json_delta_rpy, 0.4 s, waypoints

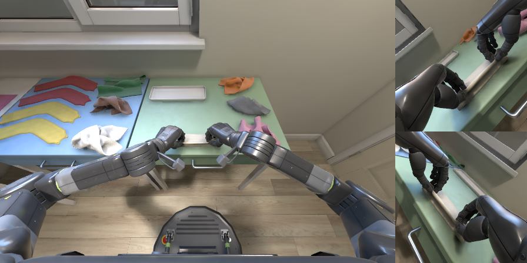R 422 -54 801, 17 23 -96, 82 51 27, 0, tips 16 44 122, 21 57 125, 4 58 124, -12 54 121, -28 56 109. L 418 72 801, 26 -17 -95, -90 32 -31, 0, tips 16 -44 123, 21 -57 125, 4 -58 125, -13 -54 122, -28 -56 109. Base. Head 0 48. Camera 128 0 1290, 58 0 -82, 0 -100 0

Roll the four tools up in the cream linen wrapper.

{"right": {"position": {"x": -0.4, "y": -0.4, "z": -0.3}, "rotation": {"roll": 0.0, "pitch": 0.1, "yaw": -0.1}, "grip": 0.01, "thumb": {"thumb_x": 0.5, "thumb_y": 5.0, "thumb_z": -2.2}, "index": {"index_x": -0.6, "index_y": -5.7, "index_z": -2.1}, "middle": {"middle_x": 0.0, "middle_y": -0.3, "middle_z": -0.5}, "ring": {"ring_x": 0.0, "ring_y": 0.6, "ring_z": 0.0}, "little": {"little_x": 0.2, "little_y": 0.9, "little_z": 0.0}}, "left": {"position": {"x": -0.4, "y": -0.1, "z": -0.5}, "rotation": {"roll": 0.1, "pitch": 0.1, "yaw": 0.0}, "grip": 0.01, "thumb": {"thumb_x": 0.0, "thumb_y": -1.5, "thumb_z": -0.1}, "index": {"index_x": -0.2, "index_y": 2.5, "index_z": -0.9}, "middle": {"middle_x": 0.0, "middle_y": -0.7, "middle_z": 0.0}, "ring": {"ring_x": 0.0, "ring_y": -1.7, "ring_z": -0.8}, "little": {"little_x": 0.2, "little_y": -0.9, "little_z": 0.0}}, "base": {"forward": 0.4, "left": -0.6, "turn_left": 0.0}, "head": {"pan": 0.1, "tilt": 0.0}}
